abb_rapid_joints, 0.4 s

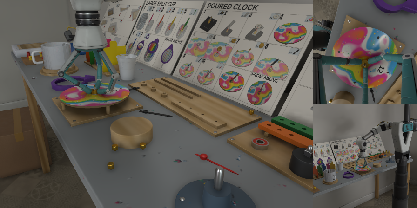R joints 86 4 -115 85 -92 64 -90, 422 120 14, 0 0 -100, 99 -13 0, 18, tips 0 -15 166, 14 7 166, -12 9 166. Torso joints 431. Camera 178 -519 284, 53 75 -39, 82 -58 0
MoveAbsJ [86.4,4.3,-114.9,85.0,-92.5,64.4,-90.2], vmax, fine, tool0;
g_MoveTo 18.4;
Set_thumb [0.0,-15.4,166.0];
Set_index [14.4,7.2,166.5];
Set_middle [-12.3,8.9,166.2];
Set_torso [431.1];

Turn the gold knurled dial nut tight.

MoveAbsJ [86.1,4.1,-114.5,84.5,-92.6,64.9,-73.7], vmax, fine, tool0;
g_MoveTo 3.9;
Set_thumb [0.0,0.4,157.7];
Set_index [-7.6,-1.8,152.5];
Set_middle [3.7,-5.0,154.2];
